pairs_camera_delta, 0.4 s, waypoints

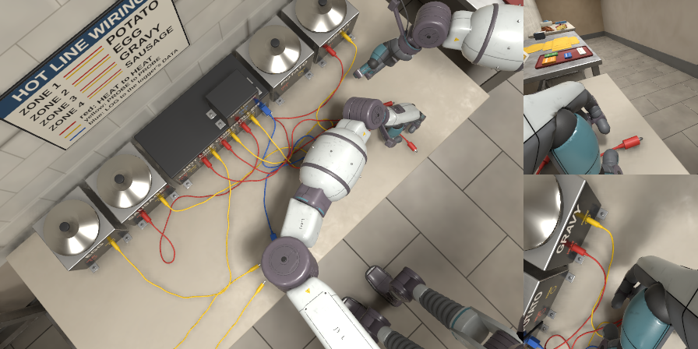R 270 -280 1184, -74 57 37, 30 -22 93, 14, tips 24 34 133, 26 83 135, 9 54 93. L 437 -118 1256, 30 45 84, -79 61 -4, 14, tips 24 -34 133, 26 -83 135, 9 -54 93. Base. Camera 1260, -2 -17 -98

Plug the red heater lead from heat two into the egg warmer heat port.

R: position x=+0 y=+0 z=+0 grip=-1 thumb thumb_x=+0 thumb_y=+0 thumb_z=+0 index index_x=+0 index_y=+0 index_z=+0 middle middle_x=+0 middle_y=+0 middle_z=+0 | L: position x=+29 y=+24 z=+26 rotation rx=+0.6 ry=-0.7 rz=-0.7 grip=+1 thumb thumb_x=+0 thumb_y=-2 thumb_z=+0 index index_x=+0 index_y=+2 index_z=+0 middle middle_x=+0 middle_y=+0 middle_z=+0 | base forward=+0 left=+0 turn_left=+0.0
